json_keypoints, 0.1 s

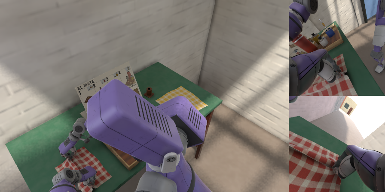R 581 -144 40, 1 0 -100, 64 77 1, 0, tips 16 40 122, 22 46 124, 4 48 126, -13 47 122. L 397 -49 40, 0 -1 -100, 34 94 -1, 0, tips 14 -37 124, 21 -48 125, 4 -46 125, -13 -47 121. Base. Camera -24 378 1154, 22 -69 -68, -95 -31 0
{"right": {"points": [580.4, -144.0, 160.3, 574.5, -151.3, 40.2, 587.4, -136.0, 40.3], "thumb": [15.9, 40.1, 122.0], "index": [21.6, 46.5, 124.4], "middle": [3.5, 48.0, 126.1], "ring": [-12.7, 47.2, 121.7]}, "left": {"points": [397.5, -47.6, 160.1, 400.6, -39.3, 40.0, 393.8, -58.1, 40.2], "thumb": [13.8, -36.6, 123.5], "index": [21.1, -48.2, 125.0], "middle": [3.7, -46.2, 124.7], "ring": [-12.7, -46.9, 121.4]}, "base": [0.0, 0.0, 0.000]}

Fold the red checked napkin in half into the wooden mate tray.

{"right": {"points": [581.5, -143.8, 176.3, 575.5, -151.0, 56.2, 588.3, -135.7, 56.3], "thumb": [19.7, 68.6, 107.4], "index": [18.1, 26.8, 113.7], "middle": [5.4, 36.5, 119.4], "ring": [-12.7, 47.9, 121.7]}, "left": {"points": [396.5, -50.3, 177.1, 399.3, -41.6, 57.0, 392.3, -60.9, 57.2], "thumb": [19.7, -70.2, 106.3], "index": [18.1, -26.6, 113.5], "middle": [5.2, -36.5, 118.9], "ring": [-12.7, -47.3, 121.7]}, "base": [-0.2, -0.1, 0.000]}
